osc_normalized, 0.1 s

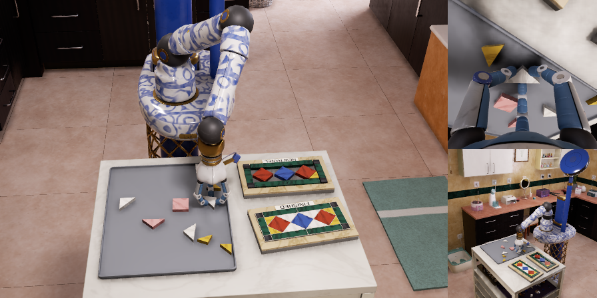R 504 101 841, 0 0 -100, 100 4 0, 25, tips 0 -20 147, 18 10 146, -18 10 146. Base. Camera 1767 33 2001, -79 6 -61, 7 100 1

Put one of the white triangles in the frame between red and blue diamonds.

[0.000, 0.000, 0.000, 0.000, 0.000, 0.000, 0.86, 0.000, 0.000, 0.000, 0.000, 0.000, 0.000, 0.000, 0.000, 0.000, 0.000, 0.000, 0.000]
